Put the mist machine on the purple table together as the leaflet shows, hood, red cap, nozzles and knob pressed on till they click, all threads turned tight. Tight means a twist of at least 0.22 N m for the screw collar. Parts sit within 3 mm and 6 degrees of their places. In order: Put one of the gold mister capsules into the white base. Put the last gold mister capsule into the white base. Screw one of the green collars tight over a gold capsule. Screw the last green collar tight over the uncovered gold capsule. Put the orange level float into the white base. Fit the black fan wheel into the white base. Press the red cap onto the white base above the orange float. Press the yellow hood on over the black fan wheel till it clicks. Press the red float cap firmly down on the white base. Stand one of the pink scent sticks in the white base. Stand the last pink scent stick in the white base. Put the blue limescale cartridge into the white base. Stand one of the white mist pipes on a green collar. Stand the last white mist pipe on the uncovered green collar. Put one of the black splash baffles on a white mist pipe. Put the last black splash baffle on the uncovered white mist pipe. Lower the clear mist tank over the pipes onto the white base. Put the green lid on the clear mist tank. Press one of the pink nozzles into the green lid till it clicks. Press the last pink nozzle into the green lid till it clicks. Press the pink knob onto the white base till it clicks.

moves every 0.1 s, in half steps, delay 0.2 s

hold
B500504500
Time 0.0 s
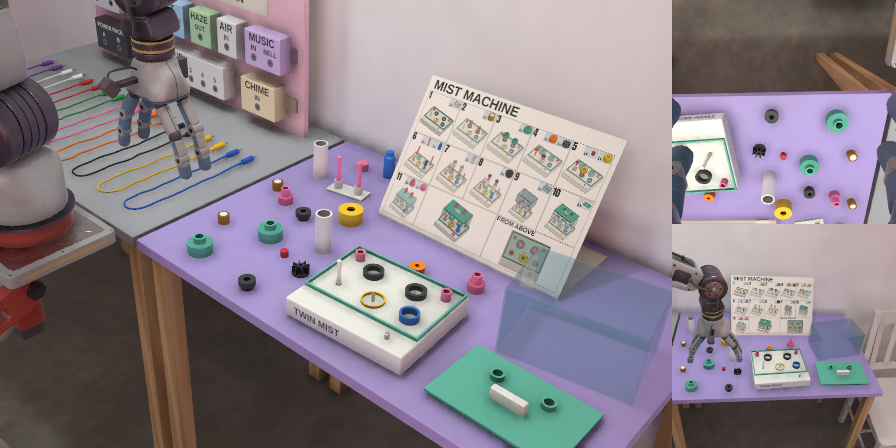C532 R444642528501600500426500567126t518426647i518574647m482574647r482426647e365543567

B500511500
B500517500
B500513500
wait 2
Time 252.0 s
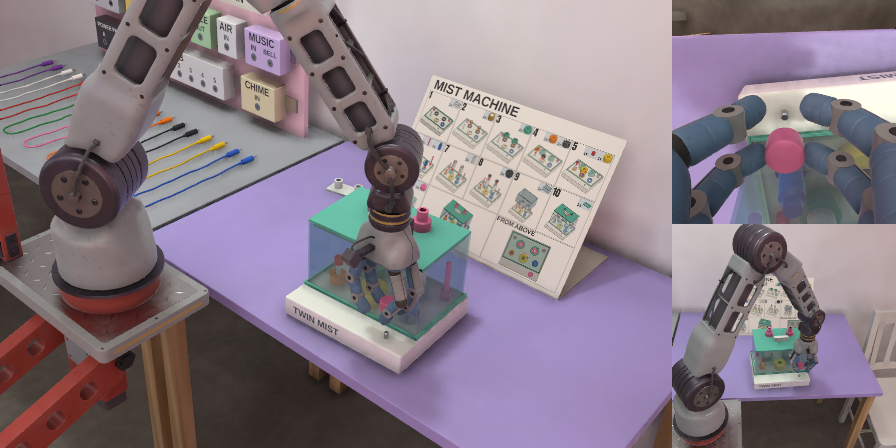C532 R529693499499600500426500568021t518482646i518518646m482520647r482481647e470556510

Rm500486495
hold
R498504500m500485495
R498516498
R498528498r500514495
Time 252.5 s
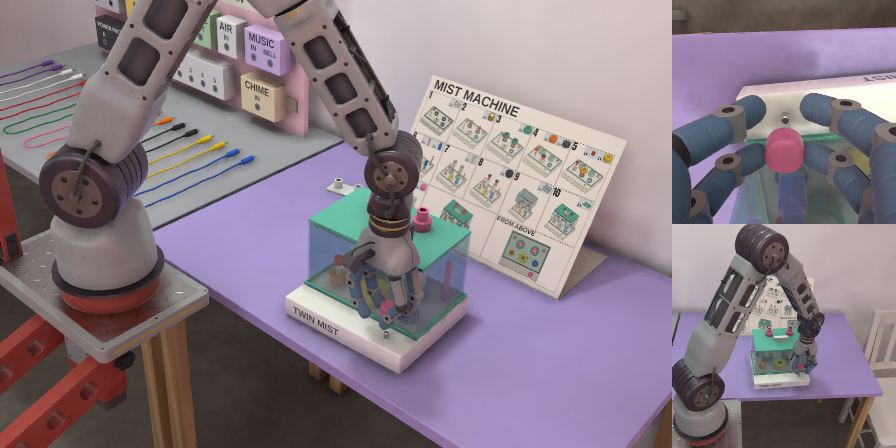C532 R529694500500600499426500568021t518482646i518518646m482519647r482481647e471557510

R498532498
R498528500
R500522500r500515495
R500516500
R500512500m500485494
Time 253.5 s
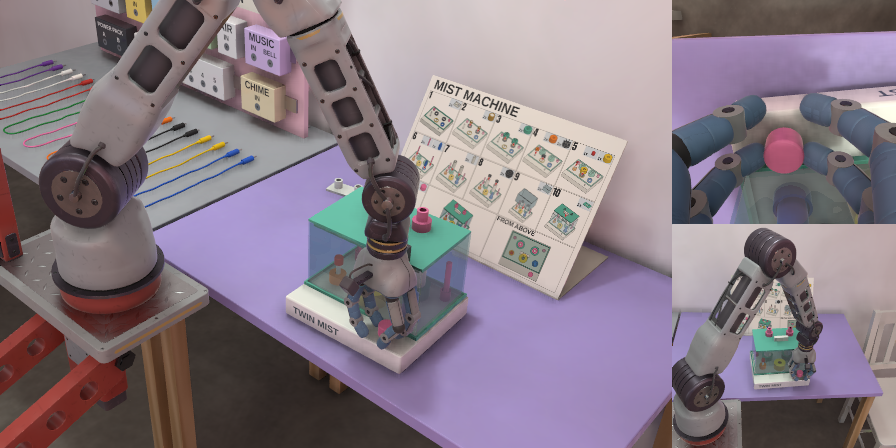C532 R528703499500600499426500568021t518482646i518518646m482519647r482480647e478561509

hold
Rr500517494
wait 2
Rt500497500i500503500m500487495r500514494
R500502500t500494500i500507500m500491496r500510495
Rt500493500m500493496r500508495
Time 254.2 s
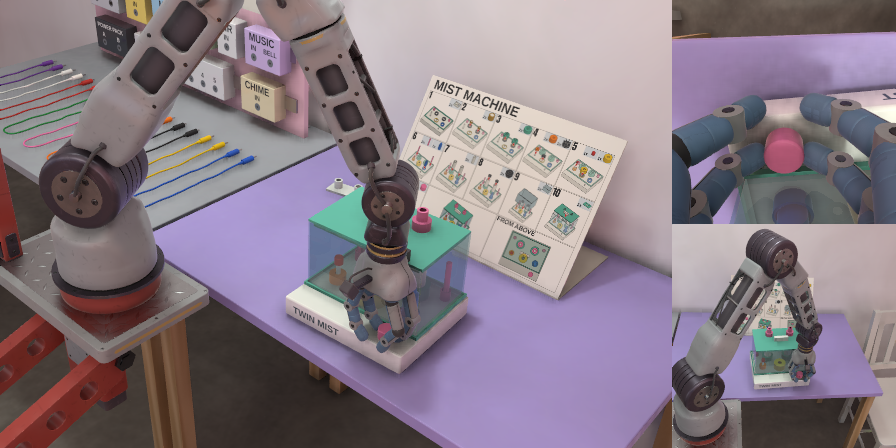C532 R528705499500600499426500568021t518481646i518518646m482519647r482481647e479562508

Rm500494496r500506496
Rm500495497r500505497
Rm500496497r500504498
Rm500497498r500503498
R500492500m500498499r500502499
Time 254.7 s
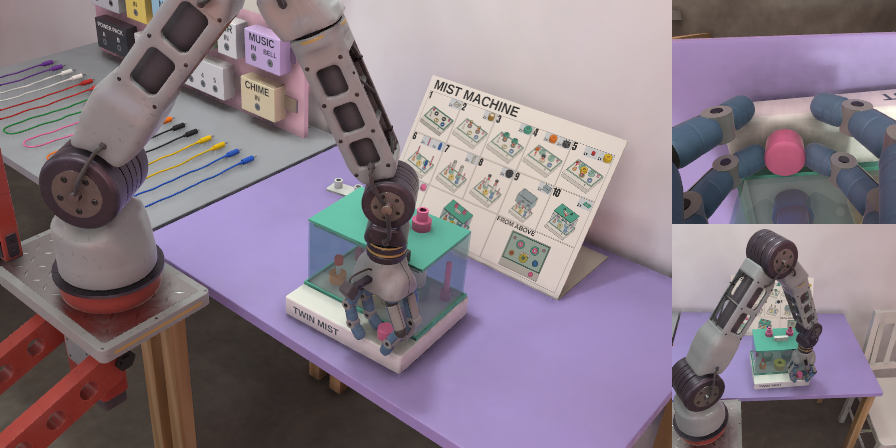C532 R528705499500600499426500568035t518474646i518525646m482520645r482480644e479562508

R498480500m500499500r500501500
R498474500t500503500i500497500m500503502r500497502
R498478500502500500500t500507500i500494500m500504502r500496502
R500488500t500510500i500490500r500496502
Rt500511500i500489500
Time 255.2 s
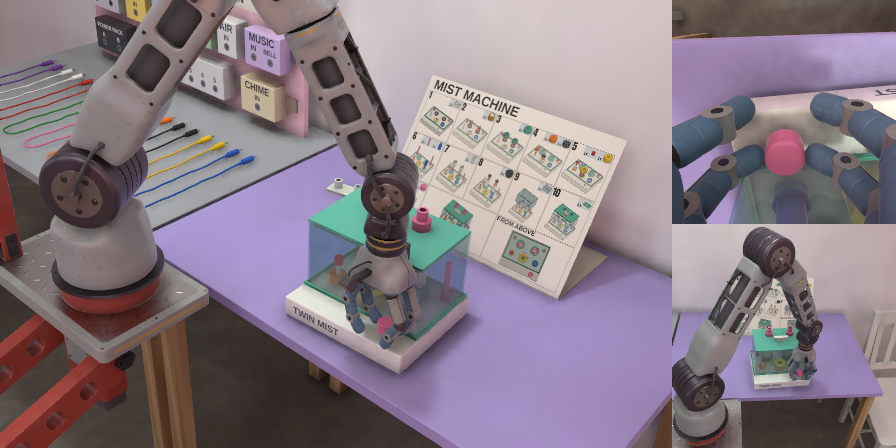C532 R528701499500600500426500568032t518476646i518524646m482522645r482478645e477560509

R500498500t500501500i500499500m500498500r500502500
Rt500503498i500495498m500490498r500510498
Rt500502500i500498500m500498500r500503500
Ri500496501m500497501r500504501
Rt500502501m500496501r500504501
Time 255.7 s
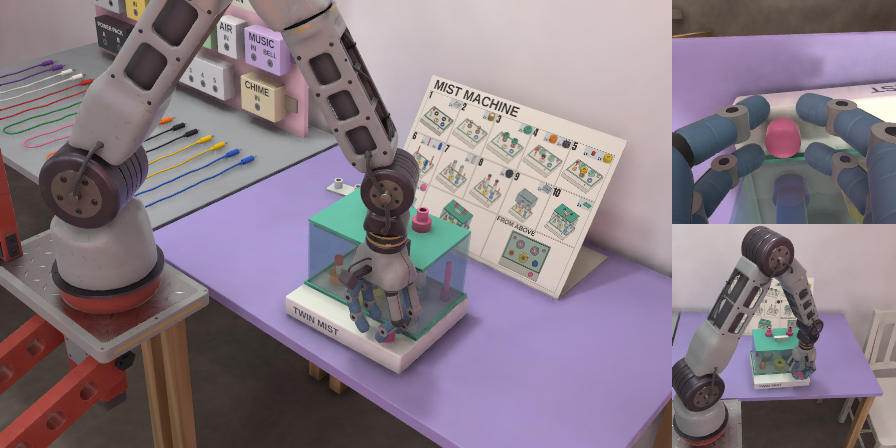C532 R528700499500600500426500568014t518485646i518515646m482519646r482480646e476559509

Rt500503500i500497500m500492500r500504500
Rm500495500r500506500
Rm500495500r500505500
R500502500t500499500m500499500r500502500
R500506500t500503499i500494498m500495498r500505498
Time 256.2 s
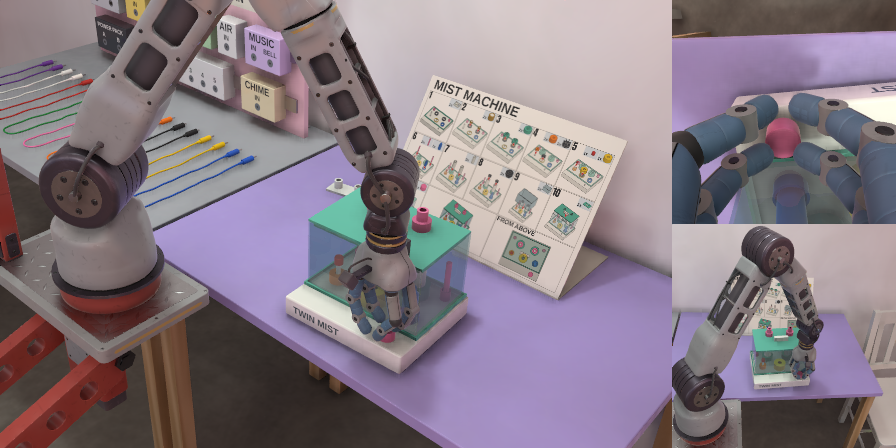C532 R528700499500600500426500568005t518489646i518511647m482514646r482485647e476559509

R500512500t501500500i500500501m500499500r500502500
R500514500t500501500i500498499m500497499r500503499
R500516500t500504499i500494498m500493498r500507498
R500518500t500499500i500502500m500500501r500499501
R500520500t500498501
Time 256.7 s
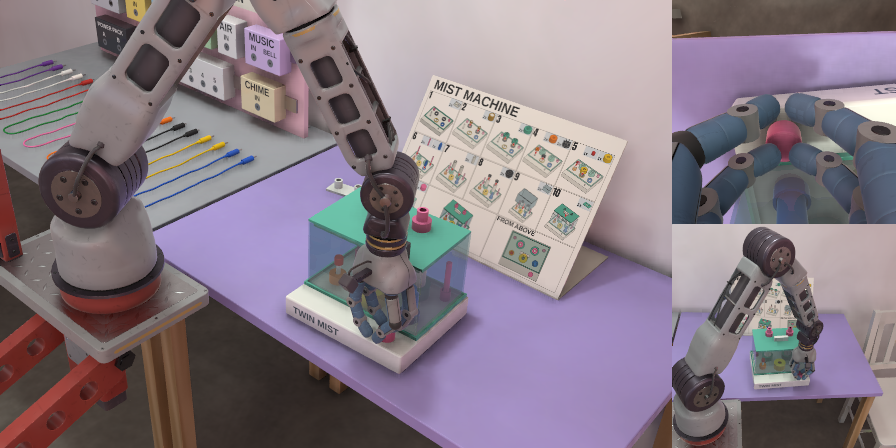C532 R528701499500600500426500568002t518490646i518508646m482511645r482490645e477560509

Rm500503503r500496503
R498514500m500504504r500495504
R498502502
R498492502m500505504r500494504
R500490500m500506504r500493504
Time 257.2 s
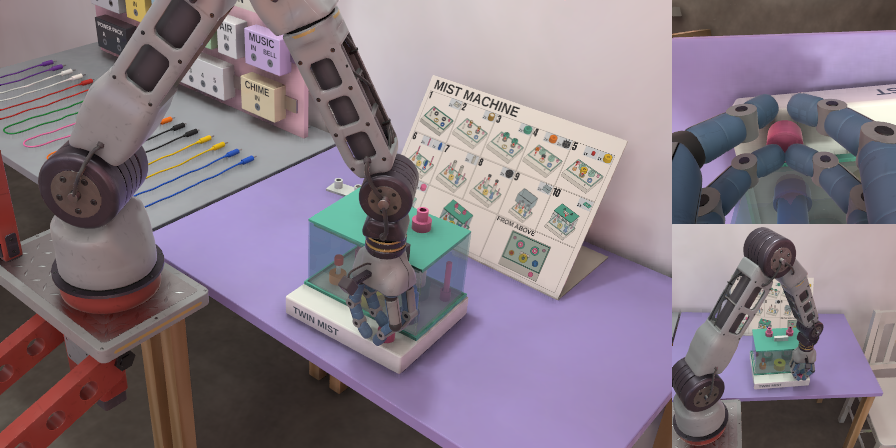C532 R528702499501600501426500568005t518489647i518510646m482507645r482493645e477560508

Rm500504502r500496502
Rm500500499r500501499
Rm500498498r500503498
hold
R498486498
R496460496
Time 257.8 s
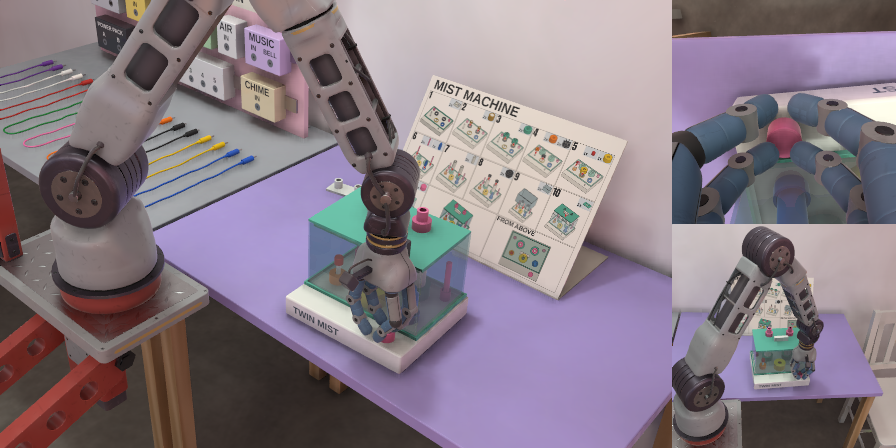C532 R528700499500600500426500568005t518489647i518510646m482511647r482489647e476560509

R494432492t500497500i500503501m500503500r500497500
R491412488t500494500i500507501m500507500r500493500
R491402486t500491500i500510500m500510500r500490500
R489398487t500489500i500512500m500511500r500489500
R491400486t500489500i500512500m500512500r500488500
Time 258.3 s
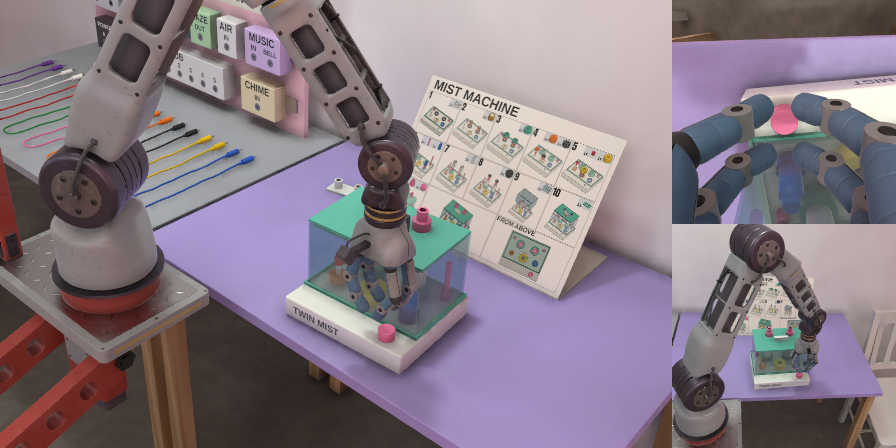C532 R527686497500600500426500568013t518485647i518514647m482515647r482485647e466554510

R489400485t500489500i500512500m500512500r500488500
R491410486t500489500i500512500m500512500r500488500
R491424488t500489500i500512500m500512500r500488500
R496450492t500489500i500512500m500512500r500488500
R498476496t500491500i500510500m500510500r500490500
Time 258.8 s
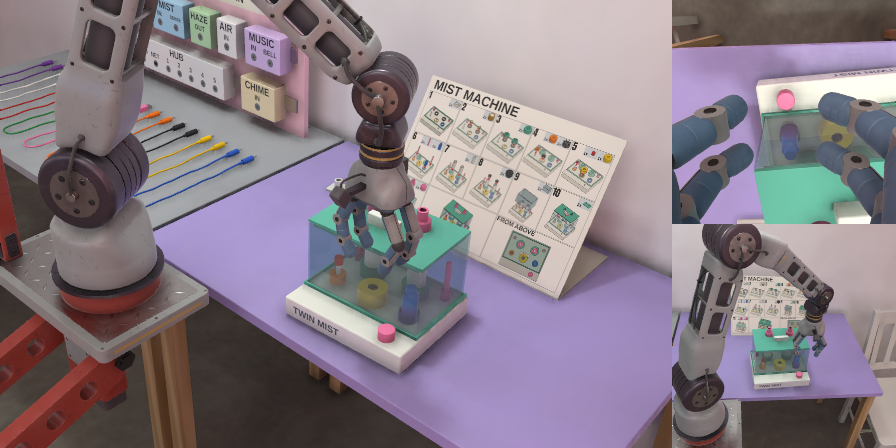C532 R524661494501600500426500568048t518468647i518532647m482532647r482468647e448547512

Ri500506500
hold
hold
hold
hold
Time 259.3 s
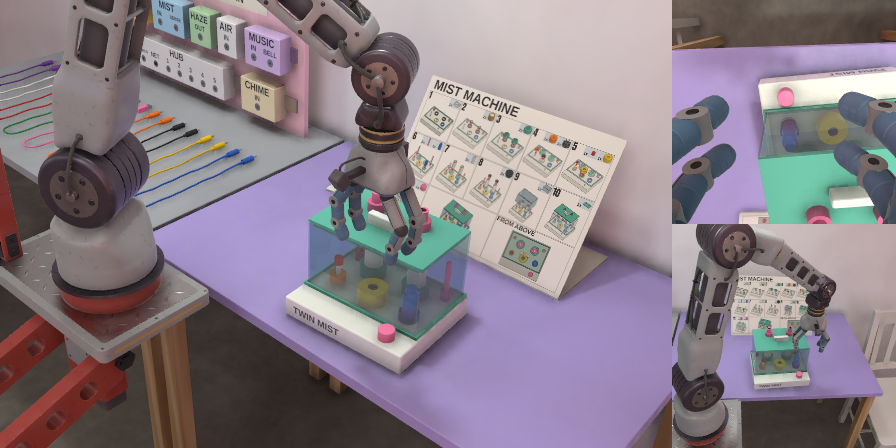C532 R524657493500600500426500568069t518457647i518543647m482543647r482457647e445546513

hold
hold
hold
hold
hold
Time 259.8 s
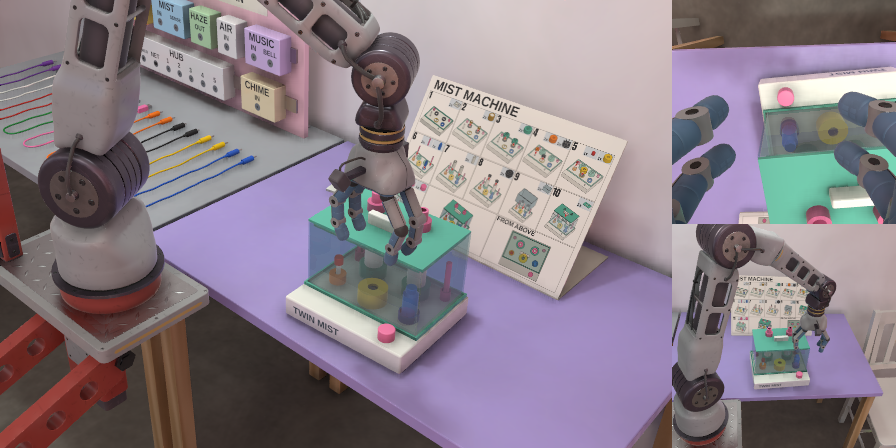C532 R524657493500600500426500568069t518457647i518543647m482543647r482457647e445546513

done
